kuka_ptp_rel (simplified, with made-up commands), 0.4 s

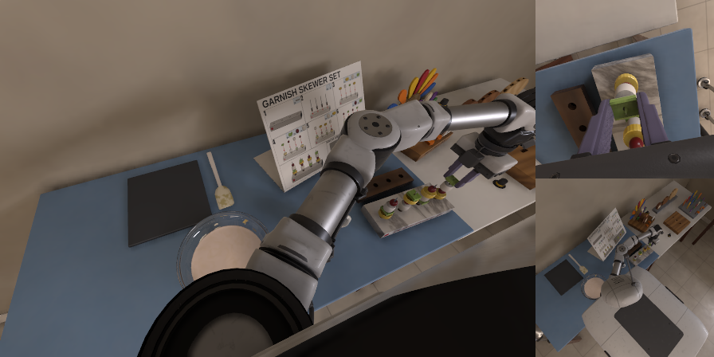R joints 50 96 94 54 83 91 -12, 392 -655 122, 1 0 -100, -100 4 -1, 27. Torso joints 681. Base. Head -22 52. Camera 240 -28 606, 57 -23 -79, -38 -93 0

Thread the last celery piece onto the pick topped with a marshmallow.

PTP_REL {A1 -0.10, A2 -0.25, A3 0.14, A4 0.13, A5 0.11, A6 -0.28, A7 -0.02}
GRIP(24.8)
